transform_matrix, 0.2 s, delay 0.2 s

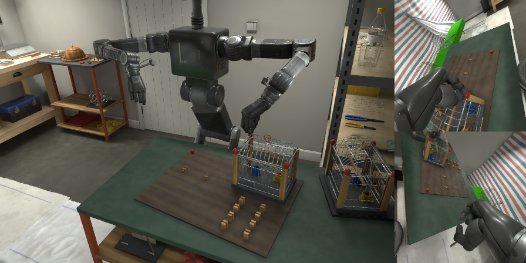R 397 -70 224, 0 1 -100, 61 79 1, 4, tips 17 33 106, 18 61 108, 6 43 74, -10 40 66, -22 39 59. L 361 462 197, 2 -1 -100, -70 72 -1, 0, tips 15 -42 124, 24 -48 125, 6 -52 125, -10 -40 65, -21 -40 59. Base. Camera 1352 854 757, -74 -48 -47, -53 85 -4
right matrix: -0.789 0.615 0.003 0.397 0.615 0.789 0.005 -0.070 0.001 0.006 -1.000 0.224; gripper: 0.004; thumb: 0.017 0.033 0.106; index: 0.018 0.061 0.108; middle: 0.006 0.043 0.074; ring: -0.010 0.040 0.066; little: -0.022 0.039 0.059
left matrix: -0.717 -0.697 0.016 0.361 -0.697 0.717 -0.005 0.462 -0.008 -0.015 -1.000 0.197; gripper: 0.000; thumb: 0.015 -0.042 0.124; index: 0.024 -0.048 0.125; middle: 0.006 -0.052 0.125; ring: -0.010 -0.040 0.065; little: -0.021 -0.040 0.059
base: 0.000 0.000 0.000

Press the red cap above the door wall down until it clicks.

right matrix: -0.789 0.615 0.002 0.398 0.615 0.789 0.004 -0.068 0.000 0.004 -1.000 0.224; thumb: 0.018 0.033 0.106; little: -0.022 0.039 0.060
left matrix: -0.717 -0.697 0.015 0.362 -0.697 0.717 -0.006 0.464 -0.006 -0.015 -1.000 0.196; thumb: 0.017 -0.063 0.115; index: 0.021 -0.041 0.122; middle: 0.005 -0.042 0.120; ring: -0.010 -0.040 0.061; little: -0.020 -0.040 0.056
